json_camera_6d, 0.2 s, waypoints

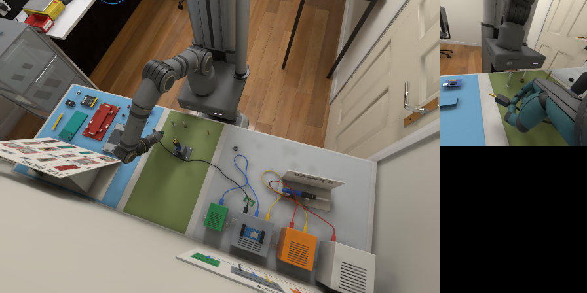R -296 -49 976, -17 -10 98, 90 -42 11, 0, tips 15 33 90, 16 46 91, 5 37 54. Base. Camera 900, -7 -38 -92
{"arm": {"position": [-0.296, -0.049, 0.976], "rotation": [-0.399, -0.903, -0.157, 0.902, -0.418, 0.111], "gripper": 0.000, "thumb": [0.015, 0.033, 0.090], "index": [0.016, 0.046, 0.091], "middle": [0.005, 0.037, 0.054]}, "base": [0.000, 0.000, 0.000]}

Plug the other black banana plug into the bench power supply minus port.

{"arm": {"position": [-0.296, -0.051, 0.972], "rotation": [-0.399, -0.903, -0.159, 0.902, -0.418, 0.110], "gripper": 0.000, "thumb": [0.016, 0.039, 0.087], "index": [0.017, 0.040, 0.088], "middle": [0.005, 0.037, 0.054]}, "base": [0.000, 0.000, 0.000]}
